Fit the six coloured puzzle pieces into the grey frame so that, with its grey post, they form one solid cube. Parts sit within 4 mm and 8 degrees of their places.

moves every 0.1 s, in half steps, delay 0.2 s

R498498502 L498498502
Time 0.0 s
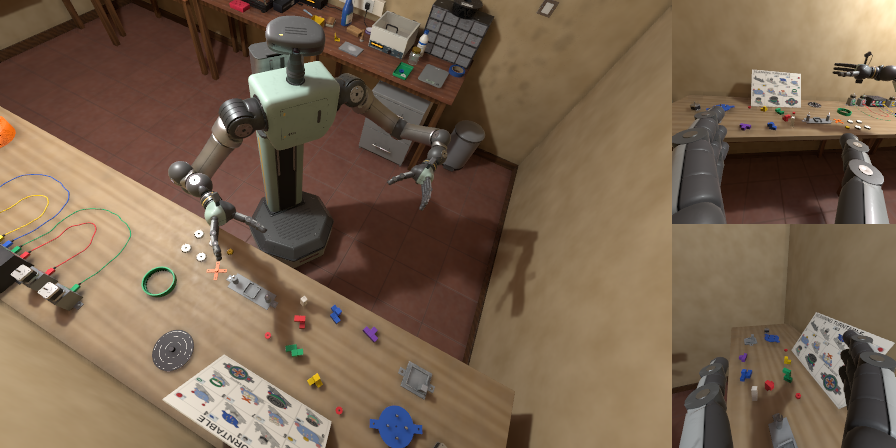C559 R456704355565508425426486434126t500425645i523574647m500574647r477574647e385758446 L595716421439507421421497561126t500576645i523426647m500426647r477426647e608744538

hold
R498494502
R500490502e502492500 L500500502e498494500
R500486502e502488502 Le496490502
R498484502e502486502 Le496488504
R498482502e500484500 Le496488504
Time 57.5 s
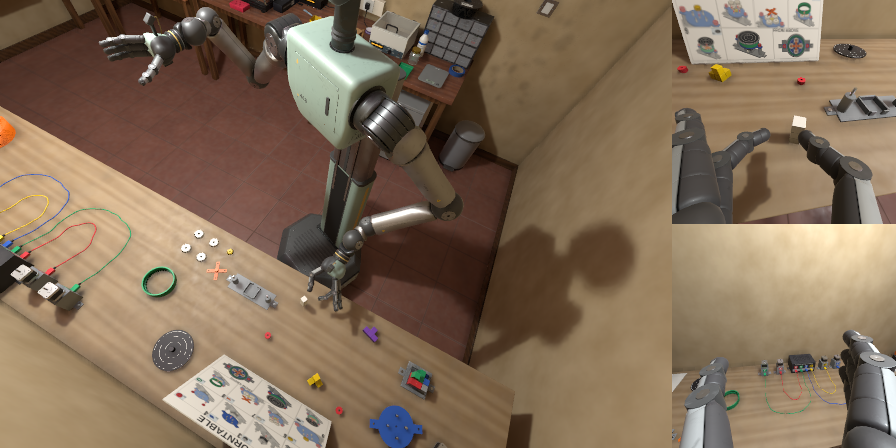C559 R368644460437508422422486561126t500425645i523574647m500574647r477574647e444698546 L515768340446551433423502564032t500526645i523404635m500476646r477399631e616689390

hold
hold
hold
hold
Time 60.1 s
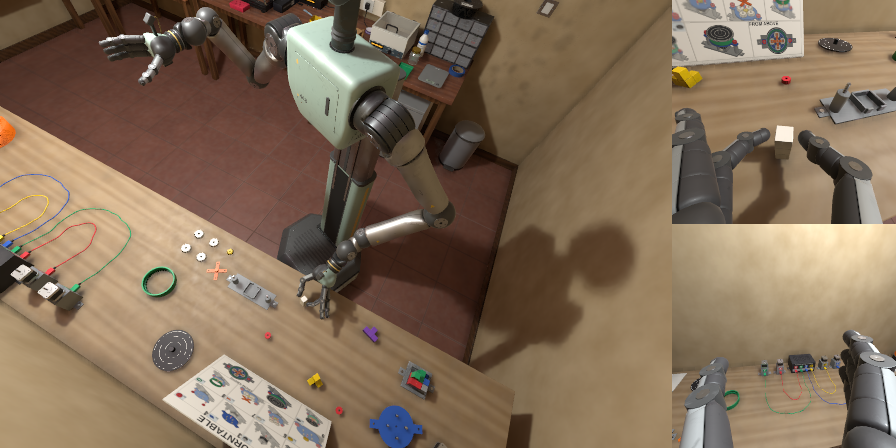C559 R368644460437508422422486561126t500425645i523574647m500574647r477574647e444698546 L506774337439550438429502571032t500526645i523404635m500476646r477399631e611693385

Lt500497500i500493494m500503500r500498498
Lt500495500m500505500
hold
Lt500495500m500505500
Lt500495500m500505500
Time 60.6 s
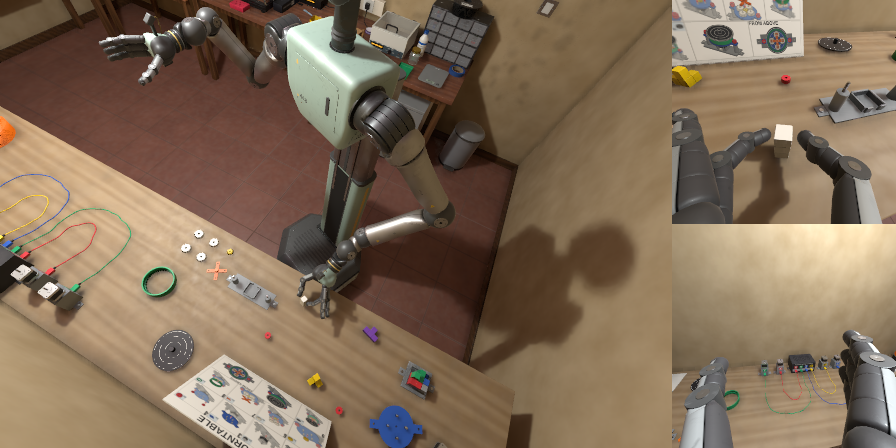C559 R368644460437508422422486561126t500425645i523574647m500574647r477574647e444698546 L506774337439550438429502571026t500523645i523401632m500479646r477400632e611693385

Lt500495500
Lt500497499m500504499
Lt500490496i500501500m500516493r500500499
Lt500483493i500504503m500527487r500503502
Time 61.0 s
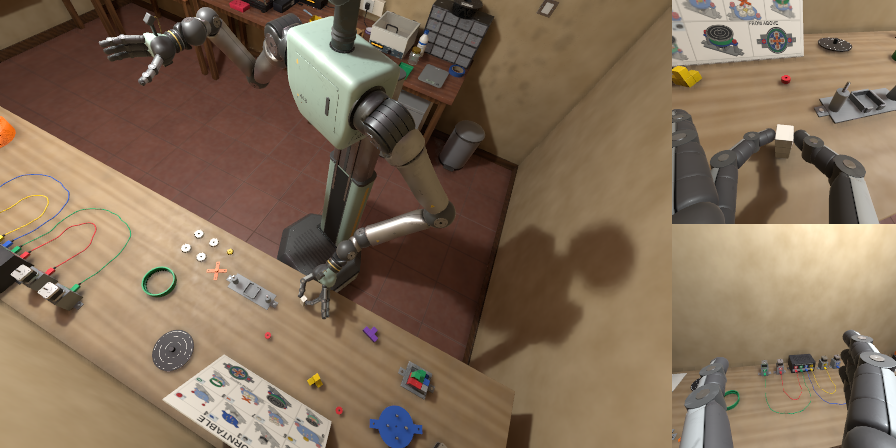C559 R368644460437508422422486561126t500425645i523574647m500574647r477574647e444698546 L506774337439550438429502571018t500518645i523399631m500483647r477400632e611693385

Lt500483492i500507505m500527486r500506504
L502488500t500483493i500506504m500526488r500505504
L502472500i500503502m500525488r500503502
L506466502491508491500i500501501m500524488r500501501
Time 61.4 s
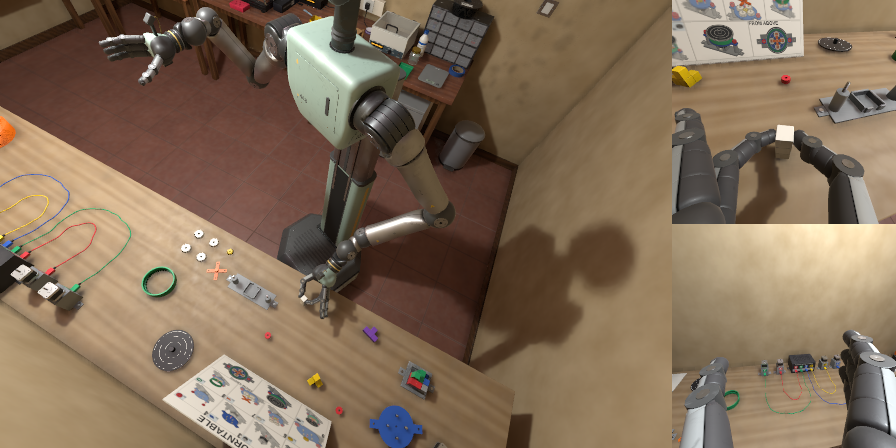C559 R368644460437508422422486561126t500425645i523574647m500574647r477574647e444698546 L506774337439550438429502571014t500517644i523408638m500486645r477408638e611693385

L514468501476522473500t500484493m500524489r500501501
L524472501465532458500r500503502
L532476498457538449500i500499499m500523489r500502501
L536480498450544443500e513454451
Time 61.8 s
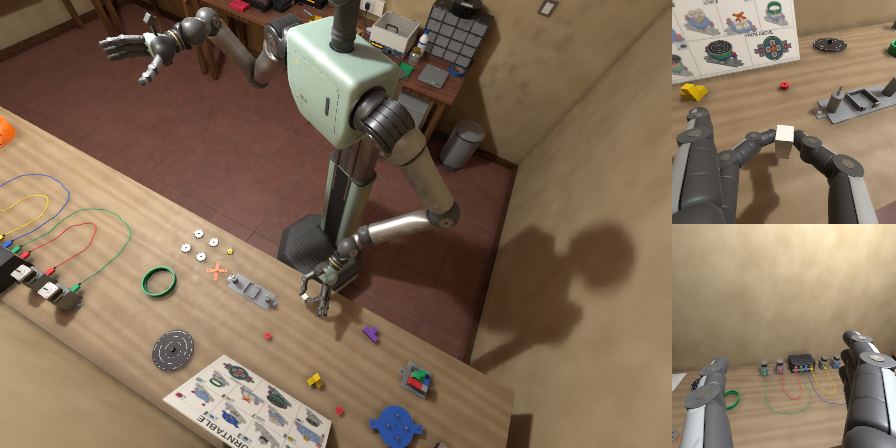C559 R368644460437508422422486561126t500425645i523574647m500574647r477574647e444698546 L508768337439551439436515575014t500517644i523412641m500486646r477409639e614689382

L538484494450546441500
L541486489450546441500t500485494i500502501
L543488489448548441500i500504502
L545488487448548441500
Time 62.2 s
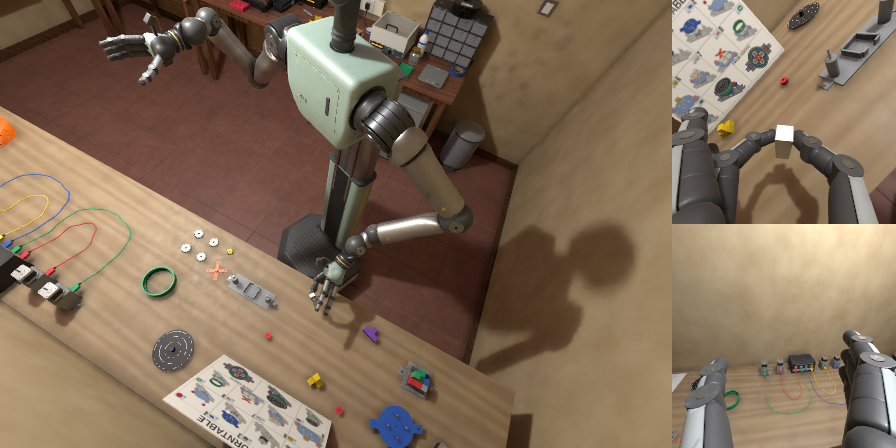C559 R368644460437508422422486561126t500425645i523574647m500574647r477574647e444698546 L516764335442555440484565574014t500517644i523411640m500485646r477416643e617676370

L547490487450548441500i500504502m500523490
L549492483450548441500i500504502
L549494481452546441500
L553492479450548441500i500504502m500522490
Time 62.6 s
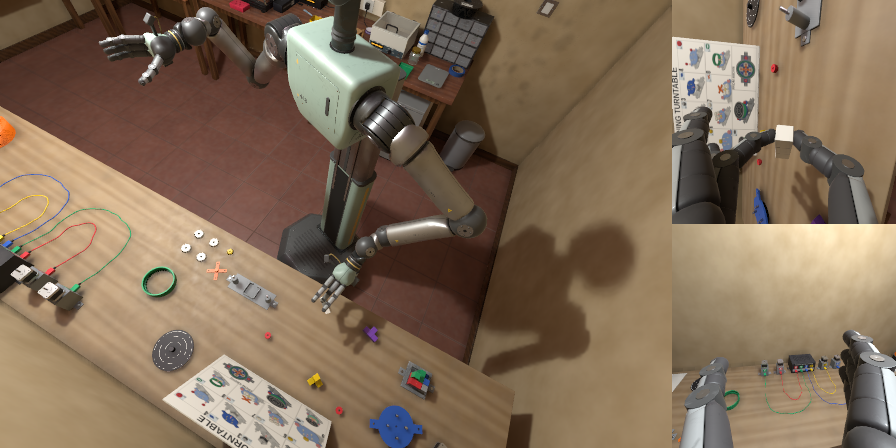C559 R368644460437508422422486561126t500425645i523574647m500574647r477574647e444698546 L527762332445557439542582539014t500517644i523416642m500485646r477416643e618666362

L553492477452550441500
L555492475452548439500t500486494i500503501
L554492471452548441500m500521490
L556492471452548441500
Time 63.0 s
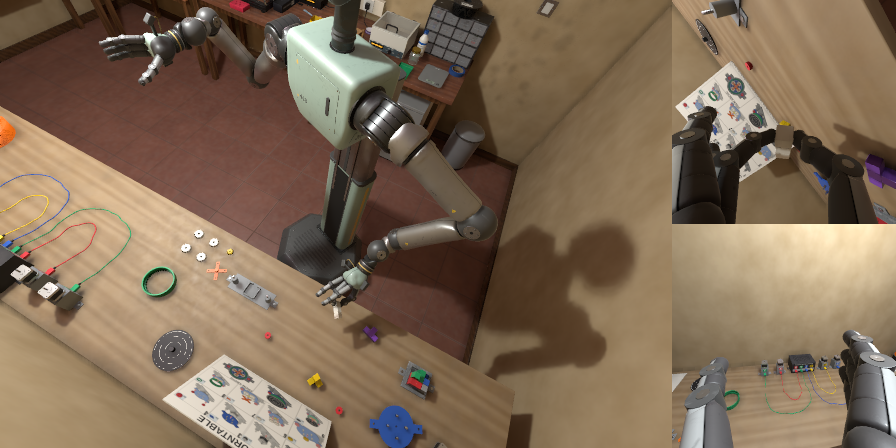C559 R368644460437508422422486561126t500425645i523574647m500574647r477574647e444698546 L538760327448559438580558488014t500517644i523420644m500485646r477416643e617656354

L556492469452548439500
L558492466452548439500
L558492466452548439500
L558490464452548437500
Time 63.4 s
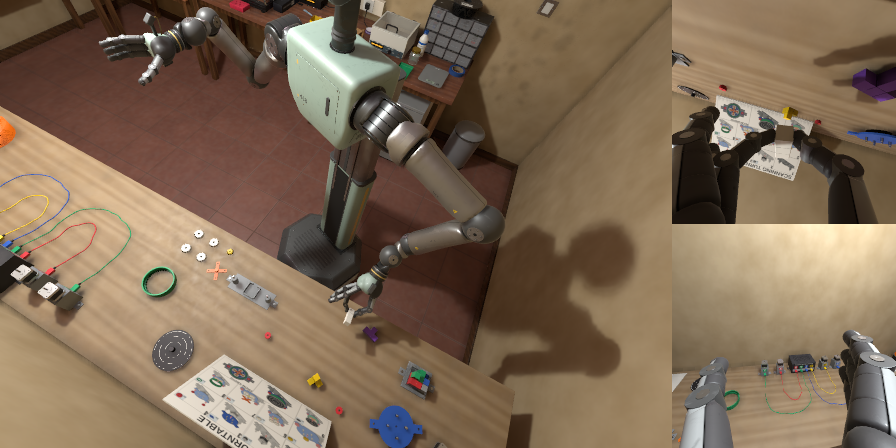C559 R368644460437508422422486561126t500425645i523574647m500574647r477574647e444698546 L551759320452560436583507444014t500517644i523421645m500485646r477416643e614649349

L558490462454548437500
L558490460456548439500
L558490460456548437500
L558490460454548437500
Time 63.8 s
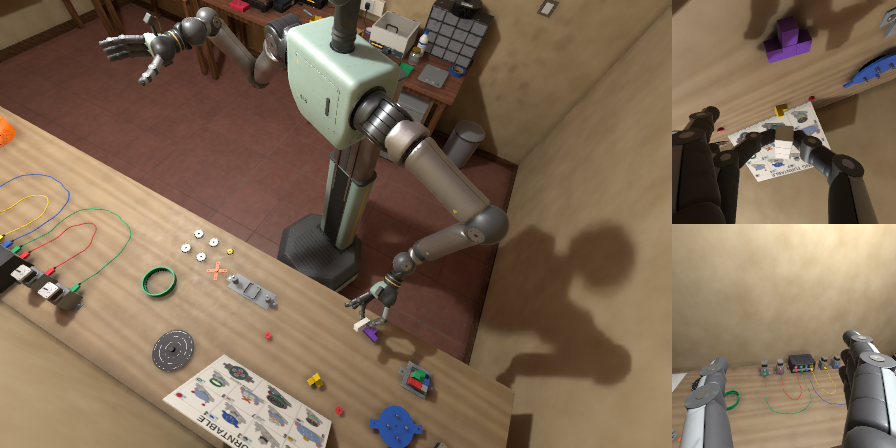C559 R368644460437508422422486561126t500425645i523574647m500574647r477574647e444698546 L564757312455559433547452426014t500517644i523421645m500485646r477416643e612643345

L558490460456546437500
L560488458456546435500
L555488457456546435500
L556490459456546435500
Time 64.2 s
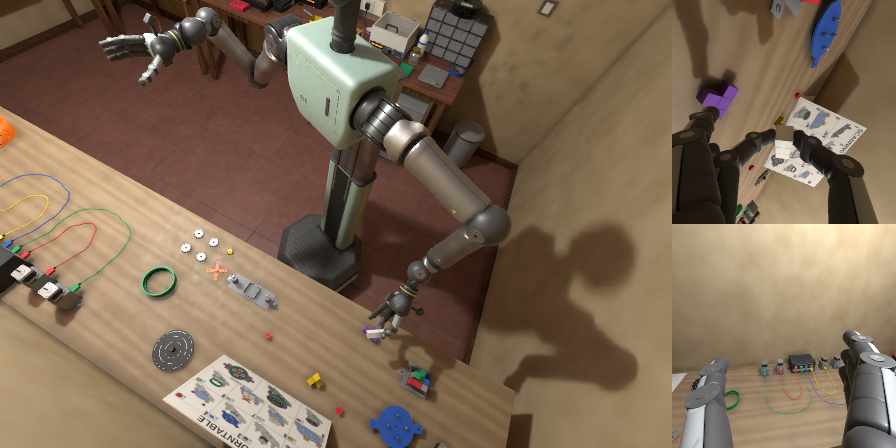C559 R368644460437508422422486561126t500425645i523574647m500574647r477574647e444698546 L577755302458558430488420441014t500517644i523421645m500485646r477416643e610640344

L556490459458546434500
L556490459458544432500
L553490457458544432500
L554492459458544432500
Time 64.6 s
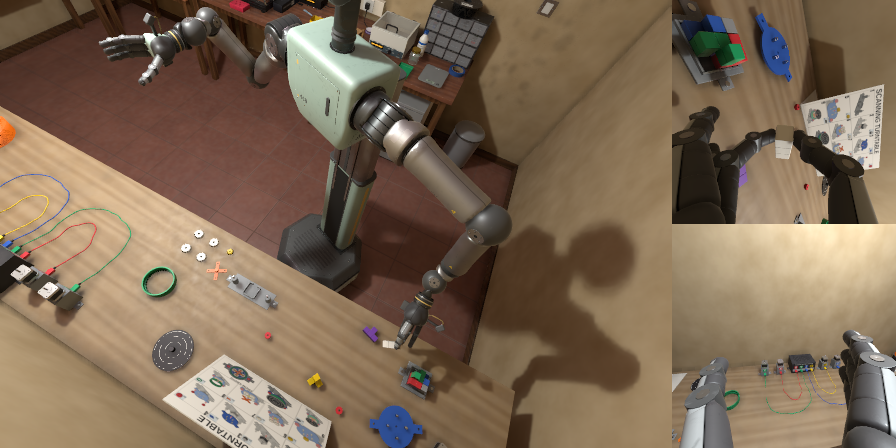C559 R368644460437508422422486561126t500425645i523574647m500574647r477574647e444698546 L588754294460555427439424476014t500517644i523421645m500485646r477416643e610640344

L550494461460542434500
L546498465462538438500
L538502472469532448500
L529506480476524459500
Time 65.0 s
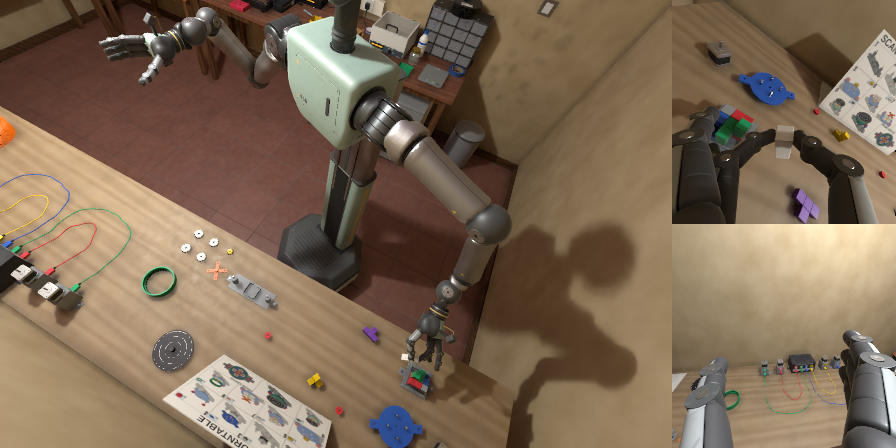C559 R368644460437508422422486561126t500425645i523574647m500574647r477574647e444698546 L601752283462552423408471526014t500517644i523421645m500485646r477416643e613644346

L517510487484516475500
L510510493493508486500
hold
L500498502
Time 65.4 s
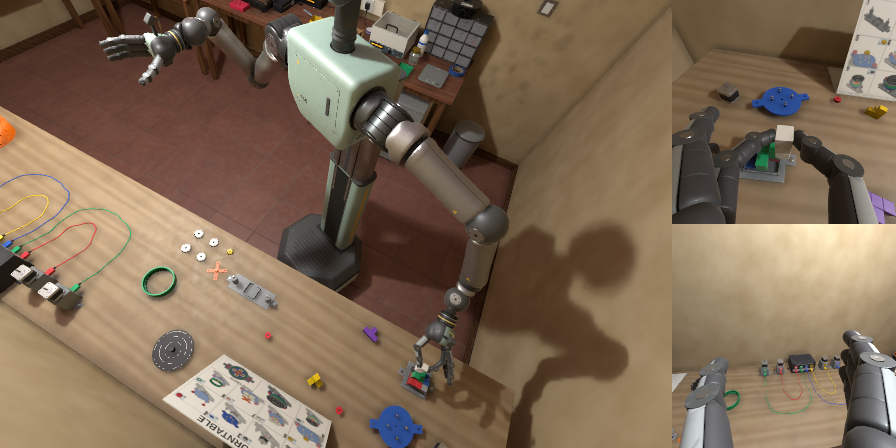C559 R368644460437508422422486561126t500425645i523574647m500574647r477574647e444698546 L606754278462550422410500544014t500517644i523421645m500485646r477416643e615648350

hold
hold
L500498502498500500500
hold
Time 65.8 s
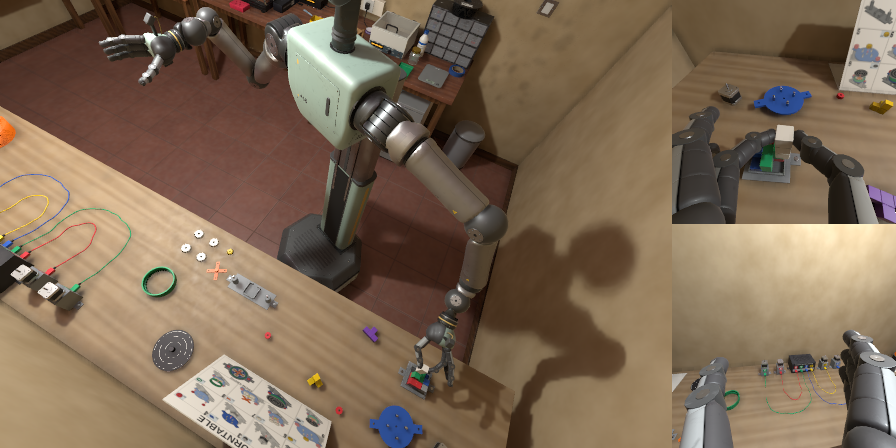C559 R368644460437508422422486561126t500425645i523574647m500574647r477574647e444698546 L606755278463550422410501544014t500517644i523421645m500485646r477416643e615648350

L506498506
L510500507498500502500
L511502509498498504500
L508502508
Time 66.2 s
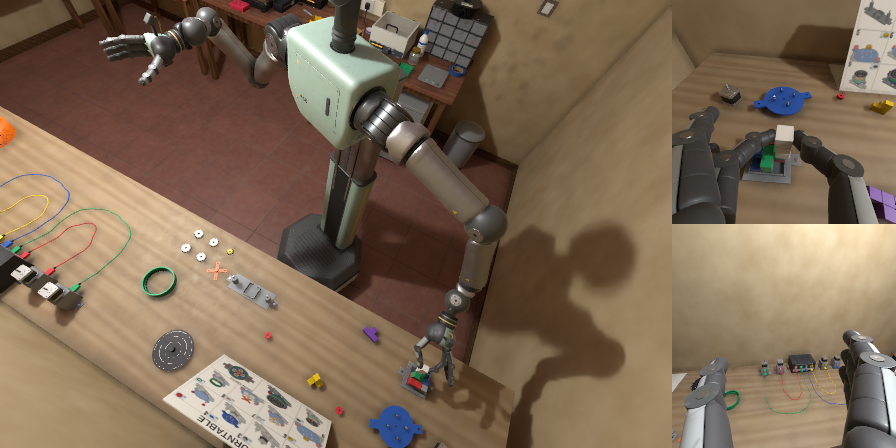C559 R368644460437508422422486561126t500425645i523574647m500574647r477574647e444698546 L607755279463550422410502544014t500517644i523421645m500485646r477416643e616650351

L506500504
hold
hold
hold
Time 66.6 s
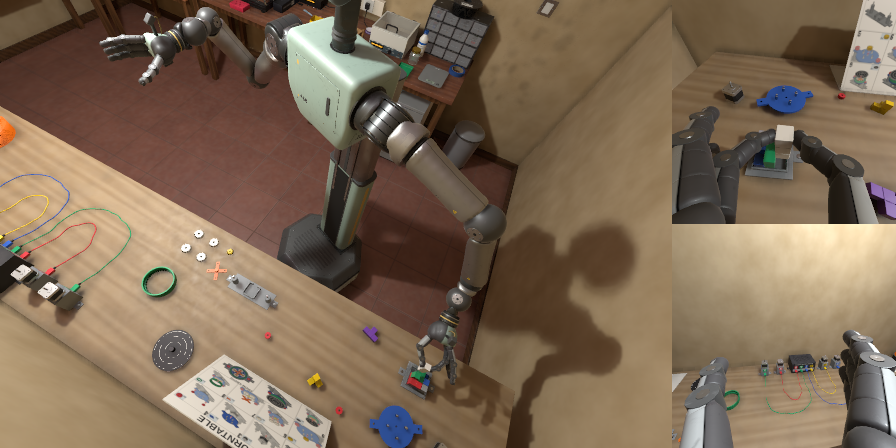C559 R368644460437508422422486561126t500425645i523574647m500574647r477574647e444698546 L609756279463549421410500543014t500517644i523421645m500485646r477416643e616651352

hold
L498496504
hold
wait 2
L500500500
